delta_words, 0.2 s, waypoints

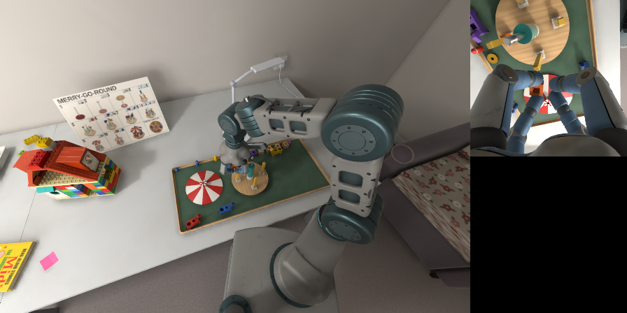R -3 604 367, -1 100 0, -71 0 -71, 19, tips 0 -24 157, 14 0 152, 0 14 153, -24 0 156. Base. Head 8 55. Camera 1526, 0 82 57, 100 0 0

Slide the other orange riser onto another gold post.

R right 37 up 21 near 17 tipnear 1 ccw 13 close 15t500507498i500500500m500501500r510500496
